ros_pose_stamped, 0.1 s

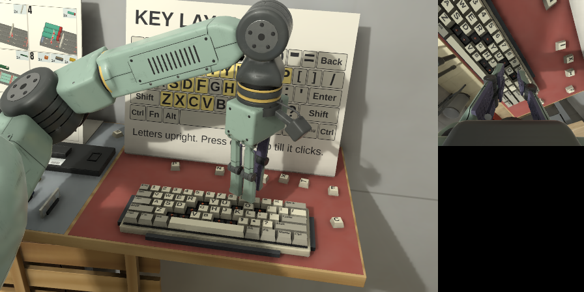R 484 -406 70, 0 1 -100, 70 -71 -1, 24. Camera -89 -306 474, 86 -7 -50, -6 -100 4
pose: {position: {x: 0.4845, y: -0.4057, z: 0.0696}, orientation: {x: -0.925, y: -0.381, z: 0.000, w: 0.005}}
gripper: {position: 0.0240}

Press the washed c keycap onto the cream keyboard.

pose: {position: {x: 0.4849, y: -0.4620, z: 0.0690}, orientation: {x: -0.969, y: -0.246, z: -0.001, w: -0.001}}
